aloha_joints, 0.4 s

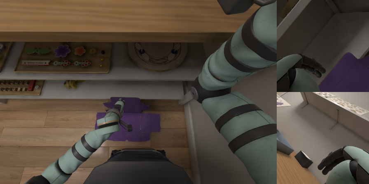R joints 87 9 2 133 62 -128 56, 591 -46 949, 61 35 -71, 61 35 71, 31, tips 13 17 104, 18 61 105, 3 61 105. L joints 23 20 -36 111 6 -79 67, 453 88 387, -1 0 -100, -99 10 1, 57, tips 13 -5 105, 18 -74 106, 4 -75 106. Torso joints 9. Base. Head 0 40. Camera 330 0 1025, 33 0 -94, 0 -100 0
[0.402, 0.340, -0.630, 1.941, 0.111, -1.374, 1.166, 0.71, 0.013, -0.005, 0.105, 0.018, -0.074, 0.106, 0.004, -0.075, 0.106, 1.517, 0.162, 0.038, 2.319, 1.091, -2.231, 0.971, 0.39, 0.013, 0.017, 0.104, 0.018, 0.061, 0.105, 0.003, 0.061, 0.105, 0.009, 0.000, 0.000, 0.000, 0.002, 0.699]

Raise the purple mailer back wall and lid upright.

[0.487, 0.312, -0.609, 1.782, 0.091, -1.293, 1.178, 0.53, 0.013, -0.013, 0.105, 0.018, -0.065, 0.106, 0.004, -0.064, 0.106, 1.512, 0.162, 0.037, 2.318, 1.087, -2.224, 0.967, 0.39, 0.013, 0.017, 0.104, 0.018, 0.062, 0.105, 0.003, 0.061, 0.105, 0.009, 0.000, 0.000, 0.000, 0.003, 0.699]
